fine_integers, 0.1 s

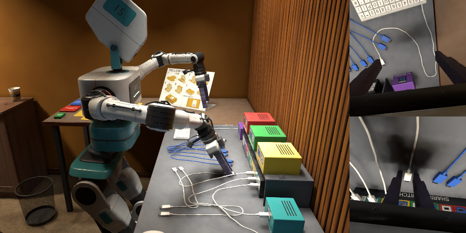R 569 -142 16, 50 -2 -87, 3 100 0, 25. L 469 340 182, 21 -2 -98, 9 100 0, 128. Base. Camera 453 -1187 634, -10 94 -33, 99 10 -2
56890,-14163,1639,428,26178,-123,2472,46879,34034,18232,1282,29296,-149,12800,0,0,0

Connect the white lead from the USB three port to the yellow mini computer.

56898,-14160,1544,414,26258,-167,0,46894,34036,18224,1282,29299,-143,12800,26,0,3
